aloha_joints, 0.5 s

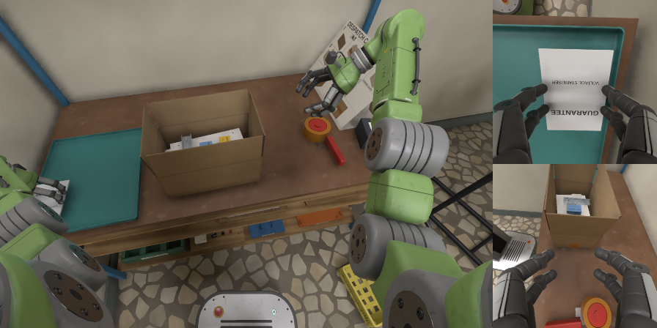R joints 15 44 55 7 105 -149 48, 639 -179 291, -2 66 -75, 97 19 14, 60, tips 19 -38 147, 18 38 146, -18 38 146, -18 -38 146. L joints 53 40 22 35 41 -119 -91, 437 660 57, 1 0 -100, -20 98 0, 82, tips 19 48 147, 18 -50 147, -18 -50 147, -18 51 147. Torso joints 658. Base. Head 0 55. Camera 106 1 734, 57 0 -82, 0 -100 0
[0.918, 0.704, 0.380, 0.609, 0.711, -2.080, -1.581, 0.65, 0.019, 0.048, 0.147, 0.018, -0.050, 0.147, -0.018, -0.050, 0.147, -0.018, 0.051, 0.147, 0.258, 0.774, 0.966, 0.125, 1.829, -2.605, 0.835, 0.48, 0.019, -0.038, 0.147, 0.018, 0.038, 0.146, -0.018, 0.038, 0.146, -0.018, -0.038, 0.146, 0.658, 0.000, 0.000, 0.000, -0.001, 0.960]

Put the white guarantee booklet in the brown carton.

[0.918, 0.695, 0.527, 0.583, 0.821, -2.262, -1.470, 0.53, 0.019, 0.042, 0.147, 0.018, -0.041, 0.147, -0.018, -0.040, 0.147, -0.018, 0.039, 0.147, 0.259, 0.773, 0.967, 0.125, 1.829, -2.605, 0.835, 0.48, 0.019, -0.038, 0.146, 0.018, 0.038, 0.146, -0.018, 0.038, 0.146, -0.018, -0.038, 0.146, 0.658, 0.000, 0.000, 0.000, 0.000, 0.960]
